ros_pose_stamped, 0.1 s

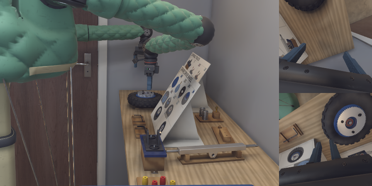R 724 203 134, 0 0 -100, 68 73 0, 24. L 886 488 182, 0 0 -100, -41 91 0, 110. Base. Camera -413 -1347 591, 55 80 -25, 83 -56 3
right_pose: {position: {x: 0.7240, y: 0.2028, z: 0.1341}, orientation: {x: 0.367, y: 0.930, z: 0.001, w: 0.001}}
right_gripper: {position: 0.0236}
left_pose: {position: {x: 0.8861, y: 0.4877, z: 0.1815}, orientation: {x: -0.212, y: 0.977, z: 0.000, w: 0.001}}
left_gripper: {position: 0.1100}
base: {forward: 0.0000, left: 0.0000, turn_left: 0.000}

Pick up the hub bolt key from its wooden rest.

right_pose: {position: {x: 0.6972, y: 0.1740, z: 0.1306}, orientation: {x: 0.218, y: 0.976, z: 0.000, w: -0.001}}
left_pose: {position: {x: 0.8864, y: 0.4881, z: 0.1815}, orientation: {x: -0.212, y: 0.977, z: 0.000, w: 0.001}}
base: {forward: 0.0000, left: 0.0001, turn_left: 0.000}
